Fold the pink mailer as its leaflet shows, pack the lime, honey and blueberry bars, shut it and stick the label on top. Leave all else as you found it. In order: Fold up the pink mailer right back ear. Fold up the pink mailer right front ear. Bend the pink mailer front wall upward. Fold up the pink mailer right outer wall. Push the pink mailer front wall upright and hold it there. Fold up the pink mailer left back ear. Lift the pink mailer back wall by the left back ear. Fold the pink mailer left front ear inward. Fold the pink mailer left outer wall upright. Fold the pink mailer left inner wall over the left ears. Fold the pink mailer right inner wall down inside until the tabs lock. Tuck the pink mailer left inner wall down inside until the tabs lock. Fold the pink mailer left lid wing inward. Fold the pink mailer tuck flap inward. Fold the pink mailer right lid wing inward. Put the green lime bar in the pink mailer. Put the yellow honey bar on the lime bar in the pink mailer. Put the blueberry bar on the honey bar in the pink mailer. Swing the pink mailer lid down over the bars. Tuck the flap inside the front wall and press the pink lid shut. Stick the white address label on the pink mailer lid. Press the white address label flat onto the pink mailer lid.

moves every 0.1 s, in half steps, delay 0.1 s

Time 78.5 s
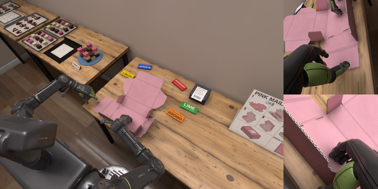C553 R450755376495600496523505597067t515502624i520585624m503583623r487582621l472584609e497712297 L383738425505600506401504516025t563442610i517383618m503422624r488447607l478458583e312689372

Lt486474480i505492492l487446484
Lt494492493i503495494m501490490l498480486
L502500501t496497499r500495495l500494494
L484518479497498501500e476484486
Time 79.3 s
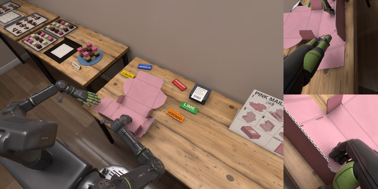C553 R450755376495600496523505597067t515502624i520585624m503583623r487582621l472584609e497712297 L376745415504600501401504512029t556396574i527357597m504347602r483355597l460377585e303684366

L479526414490494502500e464428483
L500518413488494501500t499500500e476454482
L530518415488494501500e490486489
L554520415488494501500t498499500
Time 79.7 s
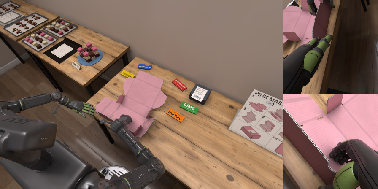C553 R450755376495600496523505597067t515502624i520585624m503584623r487582621l472584609e497712297 L371751396504600495400504507030t558397574i527357597m504347602r483355597l460377585e295671360

L573520418488494501500
L569514440488494501500t498499500
L542500500488498503500
L513492551486502506500t501500500
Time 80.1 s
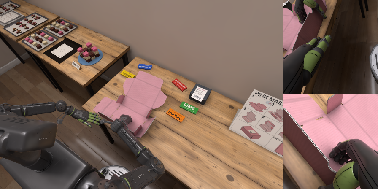C553 R450755376495600496523505597067t515502624i520585624m503584623r487582621l472584609e497712297 L384755379503599487400504503029t556396574i527357597m504347602r483355597l460377585e297678360

L501488572484504506500t501500500
L504488571485506504500l500499499
L516490563487508505500t499500500l499500499
L528492558486510506500t501500500r497499499
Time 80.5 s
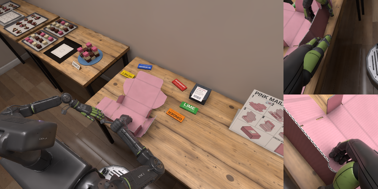C553 R450755376495600496523505597067t515502624i520585624m503584623r487582621l472584609e497712297 L385753390499597476400500506029t556396574i527357597m504347602r484356598l460377585e304688364

L533494556486510506500t499500500
L542496551486512506500
L565502540480518508500t499500500m498498498r501500500
L584508525477524511500r501500500
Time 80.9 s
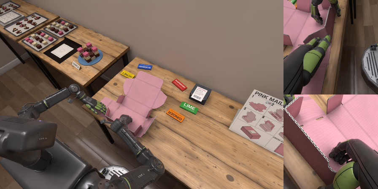C553 R450755376495600496523505597067t515502624i520585624m503584623r487582621l472584609e497712297 L390752400493594467401497513028t556396574i527357597m505349604r482355597l460377585e320697373

L583510502476526513500m499498497
L567508481476526513500i500500501m500499499
L542506465477526511500
L519504460482522509500i501500500
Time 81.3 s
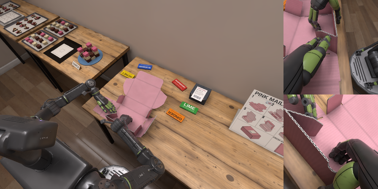C553 R450755376495600496522505597067t515502624i520585624m503583623r487582621l472584609e497712297 L406753402477585452406493533029t555396574i526357597m504346601r483355597l460377585e346702383

L506502474491512505500i501499499
L498500499500500500500
L486496533510486498500t502501500
L471490551519476498500i501499498
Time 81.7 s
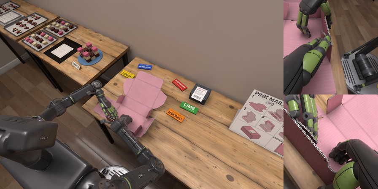C553 R450755376495600496522505597067t515502624i520585624m503583623r487582621l472584609e497712297 L408753397470580449410493543030t555396574i527356597m504346601r483355597l460377585e352703383

L457486539519478498500t500500501i501499498
L449482518516484499500t499499500i500501500
L445480509515486501500t499499500i500501501
L445480509517486502500
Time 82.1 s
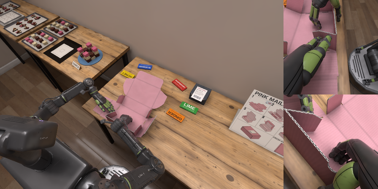C553 R450755376495600496523505597067t515502624i520585624m503583623r487582621l472584609e497712297 L400751404478587455404490527031t556396574i527355595m504346601r483355597l460377585e339700382

L443482512524490505500
L442484514532494511500t501500500
L442486514536494513500
L445486513536494513500t499500500
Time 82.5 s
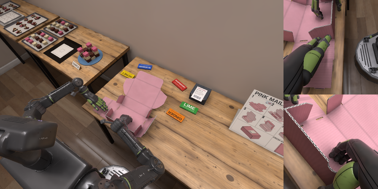C553 R450755376495600496523505597067t515502624i520585624m503583623r487582621l472584609e497712297 L387747407477593471403481517030t556396574i527356596m504346601r483355597l460377585e323694378

L446488512534496512500t497499500
L445488513534496512500
L447492514536496513500t496499500
L451498519536496513500t501500500
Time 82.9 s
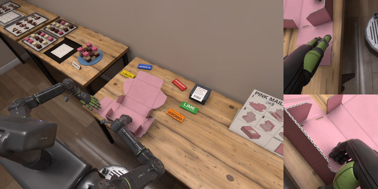C553 R450755376495600496523505597067t515502624i520585624m503583623r487582621l472584609e497712297 L374744411469595495405469507029t555396574i527357596m504346601r483355597l460377585e309683373

L457508524536496513500
L464518529536494513500
L472524531537494511500
L480528528531496510500
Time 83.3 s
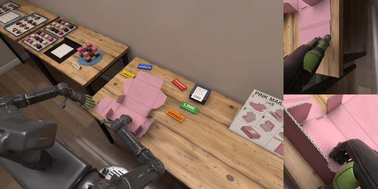C553 R450755376495600496523505597067t515502624i520585624m503583623r487582621l472584609e497712297 L364745416460589520408460493029t556396574i527357596m504346601r483355597l460377585e301672369

L492534516517500506500
L506536501
L521520488
L528508483499500502500m501501501
